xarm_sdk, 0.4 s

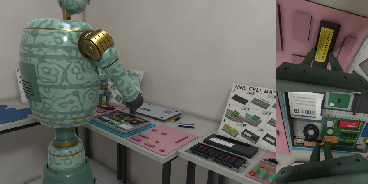R 416 -70 64, 0 -1 -100, -30 95 -1, 14. L 468 291 26, 0 0 -100, 100 -1 0, 47. Base. Camera -538 -1045 506, 70 68 -22, 70 -71 1
right.set_servo_cartesian([415.7, -69.8, 63.8, -179.5, 0.1, -162.2])
right.set_gripper_position(108)
left.set_servo_cartesian([468.3, 290.7, 25.7, 179.9, 0.2, 89.7])
left.set_gripper_position(364)
base.move(0.0, 0.0, 0.0)

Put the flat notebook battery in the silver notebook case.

right.set_servo_cartesian([489.0, -121.2, 63.6, -179.6, -0.2, -125.6])
right.set_gripper_position(201)
left.set_servo_cartesian([469.1, 290.4, 25.2, 180.0, 0.2, 89.7])
left.set_gripper_position(287)
